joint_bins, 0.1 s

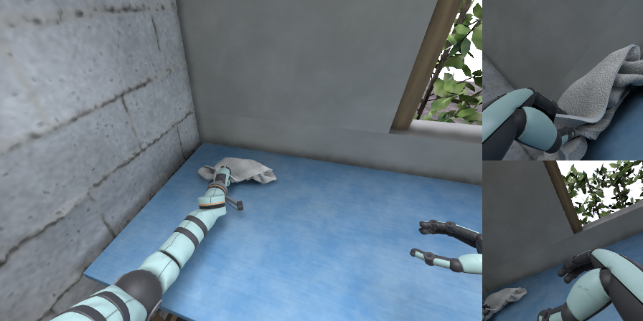R joints 18 59 -14 138 42 -52 128, 464 -158 1042, 35 87 -34, 93 -38 0, 51, tips 12 7 105, 18 71 105, 3 71 105. L joints 42 18 -4 54 -48 -23 81, 736 324 840, 68 18 -71, -69 -18 -71, 1, tips 14 -36 102, 18 -48 105, 4 -50 104. Torso joints 242. Base. Head 20 29. Camera 147 31 1384, 75 30 -58, 34 -94 -4

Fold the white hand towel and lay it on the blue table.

128 128 128 128 128 128 128 163 128 128 128 128 128 128 128 128 128 128 130 127 130 131 129 126 0 128 128 128 128 128 128 128 128 128 128 128 128 128 128 128
